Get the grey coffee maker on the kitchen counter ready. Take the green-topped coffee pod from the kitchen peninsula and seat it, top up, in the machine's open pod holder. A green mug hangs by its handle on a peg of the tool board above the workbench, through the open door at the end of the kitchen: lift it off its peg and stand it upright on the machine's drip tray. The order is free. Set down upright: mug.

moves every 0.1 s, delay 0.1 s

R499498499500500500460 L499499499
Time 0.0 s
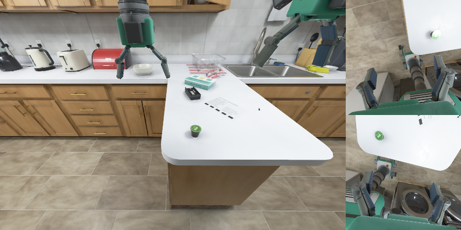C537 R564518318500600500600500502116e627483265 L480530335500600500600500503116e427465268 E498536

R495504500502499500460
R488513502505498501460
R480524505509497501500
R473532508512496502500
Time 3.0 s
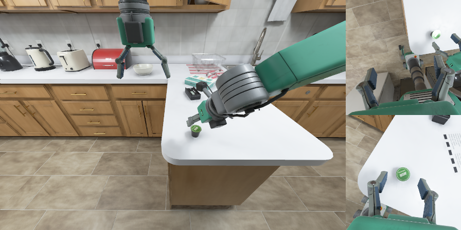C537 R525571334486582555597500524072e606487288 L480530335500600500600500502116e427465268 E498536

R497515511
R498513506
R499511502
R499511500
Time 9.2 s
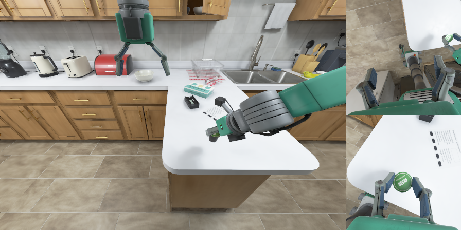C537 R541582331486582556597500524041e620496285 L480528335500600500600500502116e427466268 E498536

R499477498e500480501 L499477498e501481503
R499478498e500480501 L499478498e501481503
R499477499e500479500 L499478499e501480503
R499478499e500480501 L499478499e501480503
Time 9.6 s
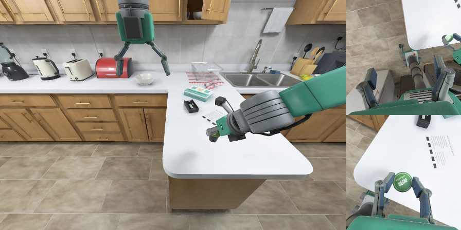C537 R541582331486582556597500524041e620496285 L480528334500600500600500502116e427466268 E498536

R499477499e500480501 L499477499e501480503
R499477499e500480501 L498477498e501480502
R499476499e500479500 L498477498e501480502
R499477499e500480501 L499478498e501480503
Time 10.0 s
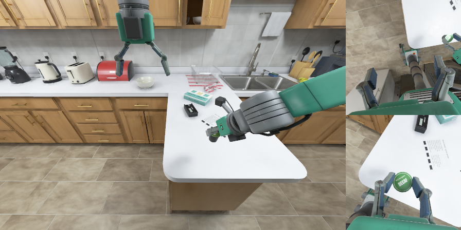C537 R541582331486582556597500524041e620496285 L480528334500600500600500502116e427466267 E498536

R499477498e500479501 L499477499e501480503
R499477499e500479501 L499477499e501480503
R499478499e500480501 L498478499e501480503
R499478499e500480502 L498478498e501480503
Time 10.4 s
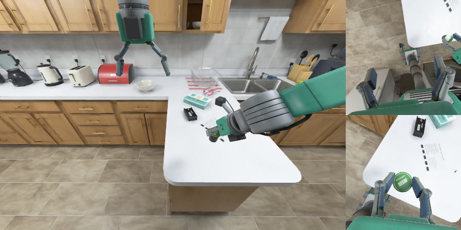C537 R542582331486582556597500524041e620496285 L480528334500600500600500502116e427466267 E498536

R498478498e500480502 L499478498e501480503
R498480498e499481503 L499480498e501481504
R499485498e499485504 L499485498e501483504
R499490499e500491503 L498490499e501490504
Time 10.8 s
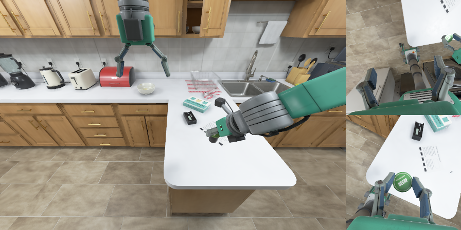C537 R541583331486582556597500524041e620496285 L480529334500600500600500502116e427466268 E498536

R499495499 L498496499
hold
hold
hold
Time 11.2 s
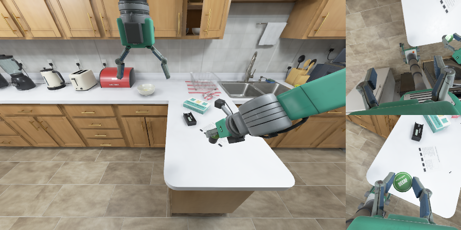C537 R541583331486582556597500524041e620496286 L480530334500600500600500502116e427465268 E498536

R496496506498499499500
R493495514495499498500
R489494523492499497500
R486493529490498497500
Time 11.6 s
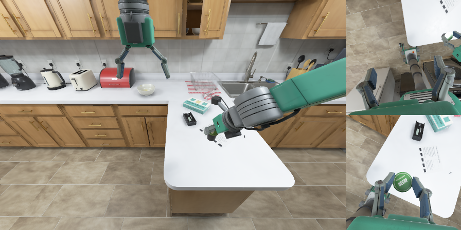C537 R540583335487585551597500525041e618494287 L480530334500600500600500502116e427465268 E498536

R485492529490498498500
R487492526491498498500
R490494519493498498500
R494495513496499499500
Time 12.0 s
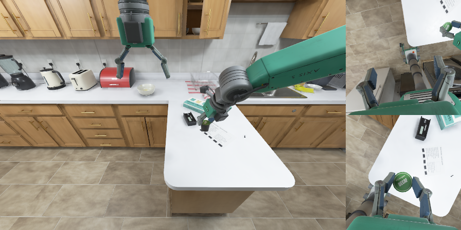C537 R535580347489592538596500528041e610493291 L480530334500600500600500502116e427465267 E498536

R497497505
R498497500500500500500
R499498498
R499498499
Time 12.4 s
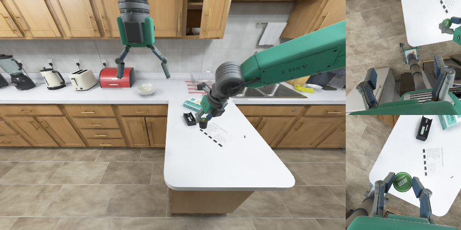C537 R534580349489593536596500528041e608494293 L480530334500600500600500502116e427465267 E498536

hold
Re488488497
Re475473491
Re467467487
Re464469487
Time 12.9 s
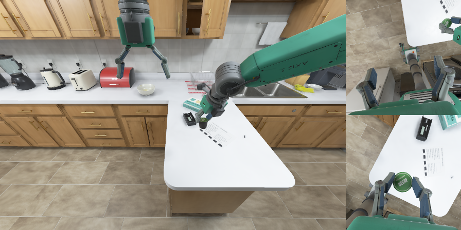C537 R534580349489593536596500528041e599485289 L480530334500600500600500502116e427465267 E498536

R498498498e463473487
Re462477487
Re464482488
Re467486490
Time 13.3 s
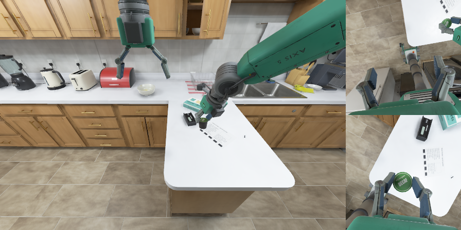C537 R534580349489593536596500528041e588476284 L480530334500600500600500502116e427465268 E498536

Re470490492
Re481495496
R500498499
hold
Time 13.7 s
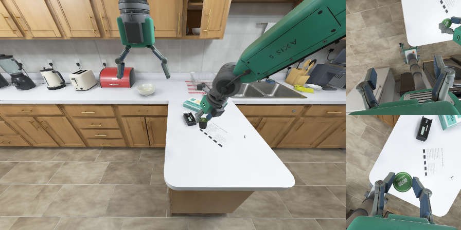C537 R534580349489593536596500528041e576471280 L480530334500600500600500502116e428465268 E498536

hold
hold
hold
L500501499
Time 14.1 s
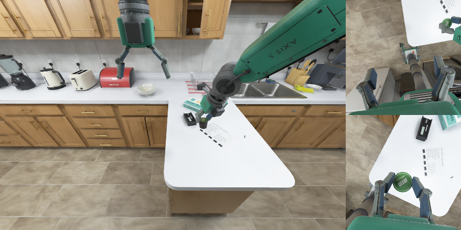C537 R534580350489593536596500528041e576471280 L480530334500600500600500502116e428465268 E498536

L501506502501501498500
L502514507502501496500e501505507
L502521511502502495500e501506509
L502527513503502494500e502507511
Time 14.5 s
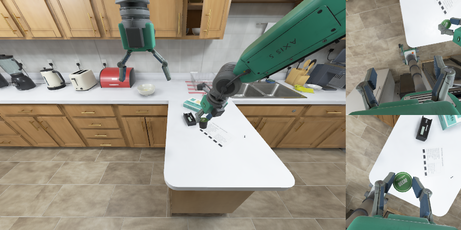C537 R534580350489593536596500528041e576471280 L481533336503600501600497501116e427465269 E498536

L502533515504502492500e500508513
L500539518505502491500e500510514
L498543520507502491500e500511515
L495546521509501491500e500512516
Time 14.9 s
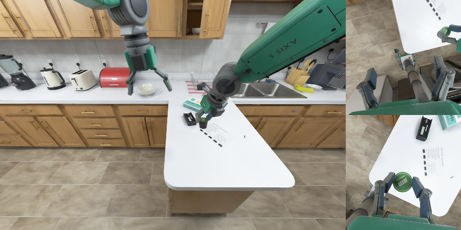C537 R534580350489593536596500528041e576471280 L481547343513599505599487498116e428468273 E498536

L491548521510500491500e499512517
L487550521511499492500e499514518
L482550520513498494500e500515518
R499499498 L476549519514497496500e500516517
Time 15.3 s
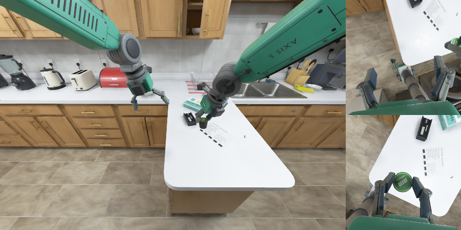C537 R534580350489593536596500528041e576471280 L478568352525595518597476495116e427473279 E498536

L470546516515496498500e500515517
L464543513516495500500e500516516
L460539511516495503500
L456535507516495505500
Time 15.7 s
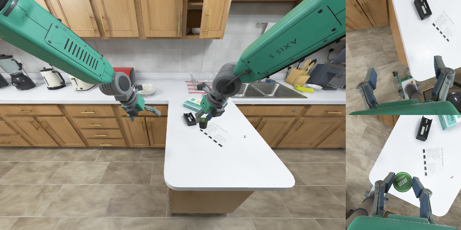C537 R534580349489593536596500528041e576470279 L467588360527589538596473495116e427478285 E498536

L455530504515495507500e501515514
L455525501514494508500e501514513
L456520498512495509500e502514512
L459515496511495510500e502512510
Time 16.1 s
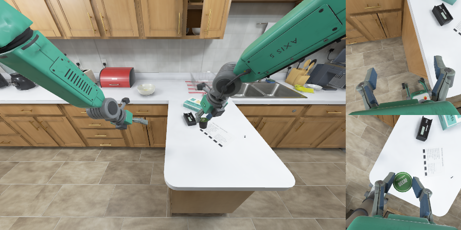C537 R534580349489593536596500528041e576470279 L449601363516581557598482497116e426484290 E498536

L465510495510496510500e503511509
L471507494508497509500e503510508
L477504495505498507500e503508506
L484502496503498505500e502505504
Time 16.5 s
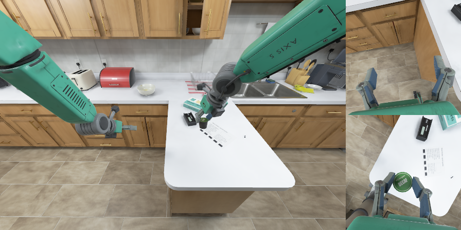C537 R534580349489593536596500528041e576470279 L434607361503573568600496500116e426488293 E498536

L492501497e502505504
L498500498501499501500e502504503
Le502503502
L501498499
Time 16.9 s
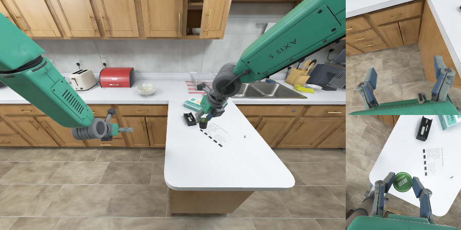C537 R534580349489593536596500528041e576470279 L429608361499571570600500502116e427489294 E498536

hold
hold
hold
L501497498
hold
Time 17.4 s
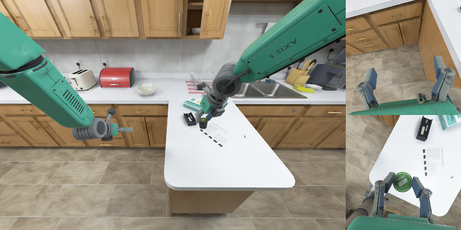C537 R534580349489593536596500528041e576470279 L429608361498571570600500502116e427489294 E498536

L501497498
L500498498
hold
hold
B500500498
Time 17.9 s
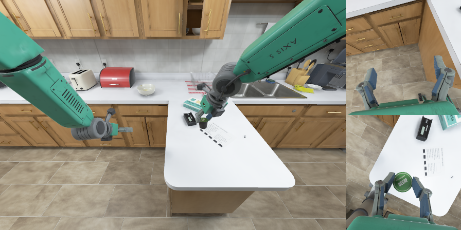C537 R534580349489593536596500528041e576470279 L429608360498571570600500502116e427489294 E498536

B501500493
B502499487
B503499480
B503499472
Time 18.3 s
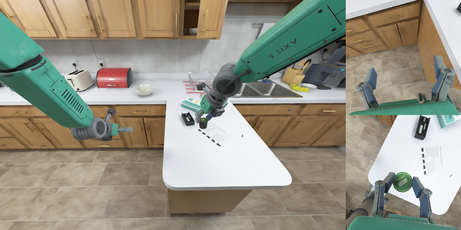C537 R534580349490593536596500528041e576470280 L429608360498571570600500502116e427489293 E498536

B504499465
B505498459
B506498453
B506498447
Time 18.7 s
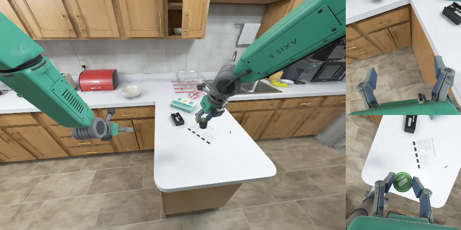C537 R534580349489593536596500528041e575470280 L430608360498571570600500502116e426489292 E498536

B507498442
B508497436
B508497431
B508497427
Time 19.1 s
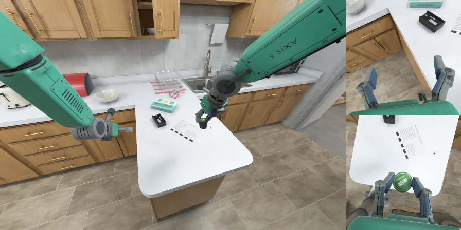C537 R534580349489593536596500528041e575470281 L430608360498571570600500502116e425489292 E498536

B509497424
B510497420
B510496417
B510496415
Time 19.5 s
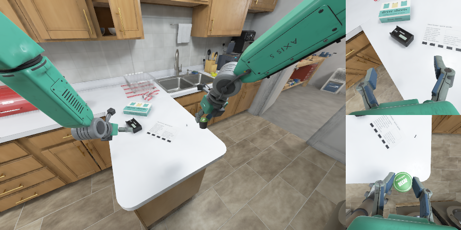C537 R534580349489593536596500528041e574470281 L429608360498571570600500502116e425489291 E498536

B511496414
B511496412
B510496412
B510496412
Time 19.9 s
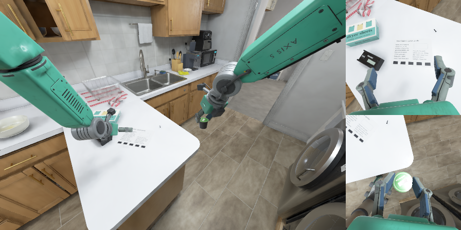C537 R534580349489593536596500528041e574470281 L429608360498571570600500502116e425489291 E498536

B510496412
B510496413
B510497416
B510497419
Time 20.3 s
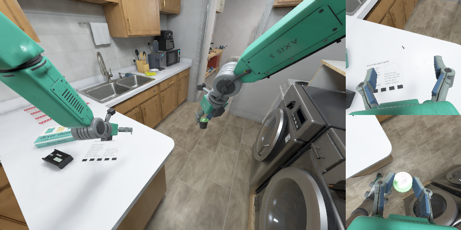C537 R534580349489593536596500528041e574470281 L429608360498571570600500502116e425489291 E498536

B510497421
B509497424
B508497428
B508497433
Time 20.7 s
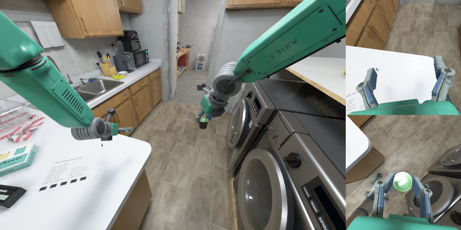C537 R534580349489593536596500528041e574470281 L429608360498571570600500503116e425489291 E498536

B508497438
B507497443
B506498448
B505498454
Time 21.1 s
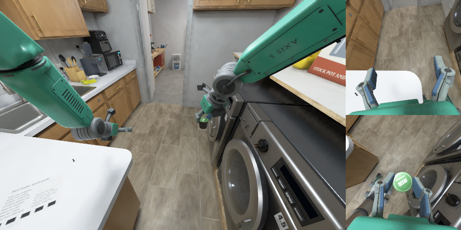C537 R534580349489593536596500528041e575470280 L429608360498571570600500503116e425489292 E498536

B505499461
B504499468
B503499474
B502499481
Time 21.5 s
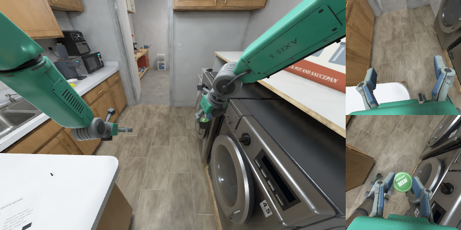C537 R534580349489593536596500528041e575470280 L429608360498571570600500503116e426489293 E498536

B502500488
hold
hold
hold
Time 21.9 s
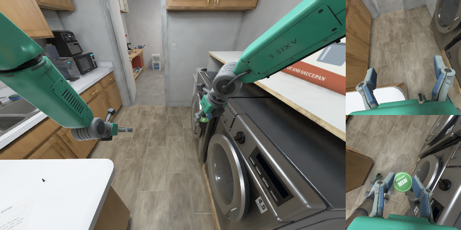C537 R534580349489593536596500528041e576470279 L429608360498571570600500503116e427489294 E498536

hold
hold
hold
hold
B503500500
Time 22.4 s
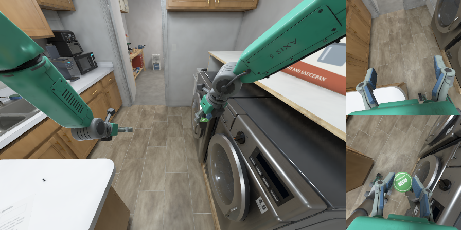C537 R534580349489593536596500528041e576470279 L429608360498571570600500502116e427489294 E498536

B508500500
B514501499
B520501499
B526501499
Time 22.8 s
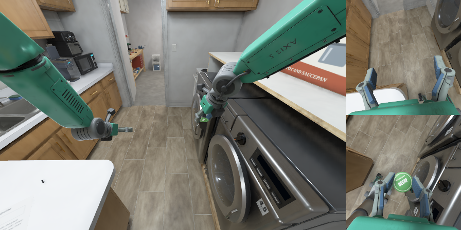C537 R534580350489593536596500528041e576471280 L429607361498571571600500502116e427489295 E498536

B532501499
B537502499
B542502499
B547502499
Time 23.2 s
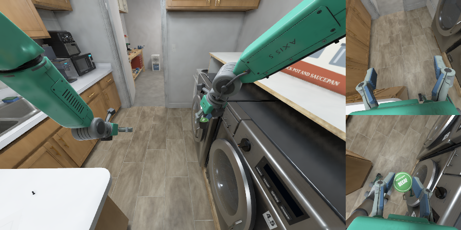C537 R534580350489593536596500528041e576471280 L429608361498571571600500502116e427489295 E498536

B552502499
B556503498
B560503498
B564503498
